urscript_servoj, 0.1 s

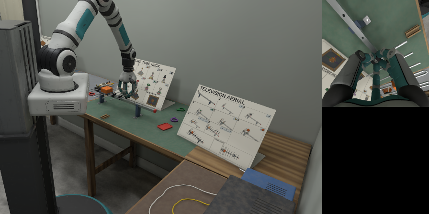R joints -52 38 105 0 37 -80, 380 416 122, 0 0 -100, -67 74 0, 15, tips 0 -11 146, 17 -6 146, 7 16 144, -8 16 145, -18 -6 146. Torso joints 697. Base. Camera 229 -1012 676, 23 89 -40, 97 -22 7
servoj([-0.9125, 0.6702, 1.8322, 0.0032, 0.6377, -1.4002])
rq_move(231)
set_thumb([0.000, -0.011, 0.146])
set_index([0.017, -0.006, 0.146])
set_middle([0.007, 0.016, 0.144])
set_ring([-0.008, 0.016, 0.145])
set_little([-0.018, -0.006, 0.146])
set_torso([0.697])
set_base([0.000, 0.000, 0.0000])

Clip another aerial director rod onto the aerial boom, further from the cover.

servoj([-0.9125, 0.6861, 1.8340, 0.0031, 0.6218, -1.3934])
rq_move(221)
set_thumb([0.000, 0.016, 0.125])
set_index([-0.019, 0.007, 0.115])
set_middle([0.008, -0.018, 0.124])
set_ring([-0.009, -0.019, 0.124])
set_little([0.018, 0.008, 0.115])
set_base([0.000, 0.000, 0.0002])
